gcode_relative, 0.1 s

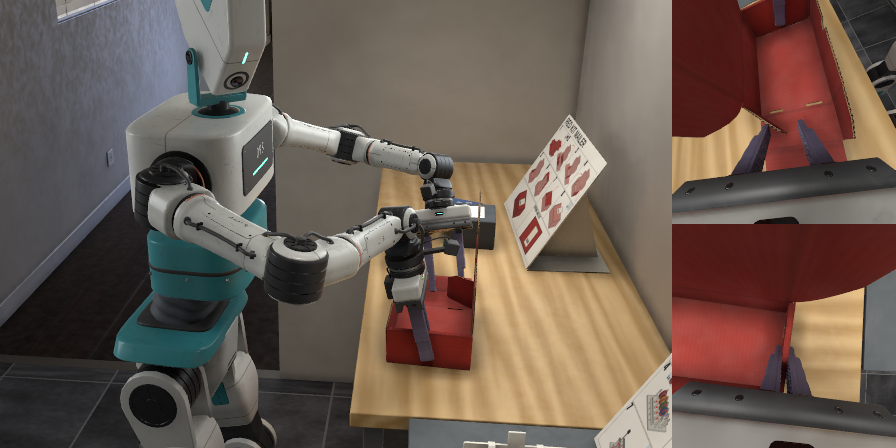R 492 -122 30, 25 1 -97, 1 -100 0, 9. L 511 153 34, 18 -50 -85, -98 -2 -20, 51. Base. Camera 572 -1452 830, -17 91 -38, 98 19 1

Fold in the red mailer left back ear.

T1 G91 G1 X0.0 Y0.0 Z0.0 A0.0 B0.0 C0.0 S0.0
T2 G91 G1 X-3.9 Y-13.8 Z0.8 A1.6 B-2.1 C0.6 S50.4
